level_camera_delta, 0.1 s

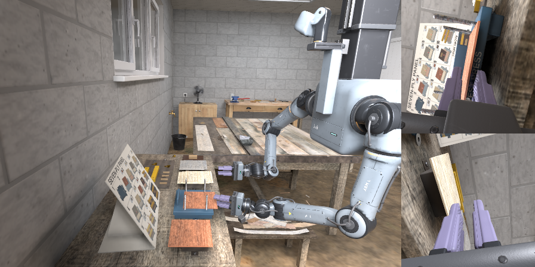R 122 511 1232, -100 0 -3, 0 -100 0, 18. L 87 559 996, -95 0 31, 0 100 0, 20. Base. Camera 597, 1 24 97, 100 -3 0

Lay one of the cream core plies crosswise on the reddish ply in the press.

R500500500 L519498493500500500522 B500500500
